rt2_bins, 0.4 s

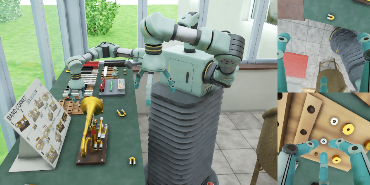R 424 -520 54, 0 0 -100, -73 69 0, 26, tips 0 -21 147, 18 10 146, -19 11 147. L 516 152 361, 0 0 -100, 0 -100 0, 142, tips 0 82 147, 71 -41 147, -71 -41 147. Base. Camera 1134 663 735, -66 -62 -43, -69 73 0

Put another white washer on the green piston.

0 128 128 110 128 128 128 229 128 133 128 124 126 128 133 125 128 128 128 128 128 128 128 0 128 128 128 128 128 128 128 128 128 128 128 128
